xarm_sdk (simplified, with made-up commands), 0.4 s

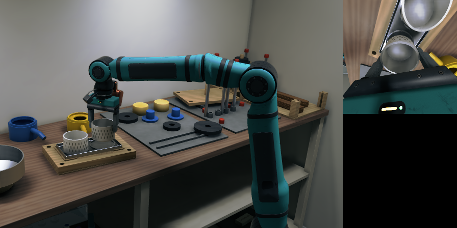R 477 517 110, 0 0 -100, 66 75 0, 87. Base. Camera -971 903 749, 85 -39 -36, -40 -92 6
arm.set_servo_cartesian([476.6, 516.7, 110.0, -179.8, 0.1, 138.6])
arm.set_gripper_position(673)
base.move(0.0, 0.0, 0.0)

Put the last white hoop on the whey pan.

arm.set_servo_cartesian([473.8, 521.4, 100.1, -179.9, -0.1, 138.6])
arm.set_gripper_position(657)
